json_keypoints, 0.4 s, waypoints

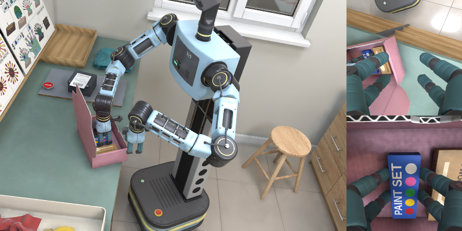R 461 -13 819, 0 0 -100, 0 100 0, 34, tips 19 -25 130, 19 25 131, -19 25 130, -19 -25 130. L 416 210 997, -7 -25 -97, 25 93 -26, 41, tips 18 29 131, 19 -29 131, -19 -29 131, -19 28 131. Base. Camera 842 1037 1960, -44 -63 -64, -88 44 18
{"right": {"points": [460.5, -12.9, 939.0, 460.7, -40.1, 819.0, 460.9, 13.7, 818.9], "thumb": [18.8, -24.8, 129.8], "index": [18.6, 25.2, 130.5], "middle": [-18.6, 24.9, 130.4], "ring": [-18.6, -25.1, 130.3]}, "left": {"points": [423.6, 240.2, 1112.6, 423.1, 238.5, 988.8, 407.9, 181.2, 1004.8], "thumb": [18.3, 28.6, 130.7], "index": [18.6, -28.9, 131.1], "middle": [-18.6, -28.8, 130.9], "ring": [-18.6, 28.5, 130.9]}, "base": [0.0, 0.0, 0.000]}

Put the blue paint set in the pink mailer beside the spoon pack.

{"right": {"points": [460.1, -14.7, 938.2, 460.2, -34.5, 818.3, 460.3, 4.3, 818.1], "thumb": [18.8, -8.8, 124.8], "index": [18.6, -0.8, 120.5], "middle": [-18.6, -1.2, 120.4], "ring": [-18.6, -0.2, 120.4]}, "left": {"points": [423.8, 240.1, 1112.6, 423.3, 238.6, 988.7, 408.1, 181.2, 1004.7], "thumb": [18.3, 28.7, 130.7], "index": [18.6, -29.3, 130.8], "middle": [-18.6, -29.1, 130.6], "ring": [-18.6, 28.6, 130.8]}, "base": [0.0, 0.1, 0.000]}
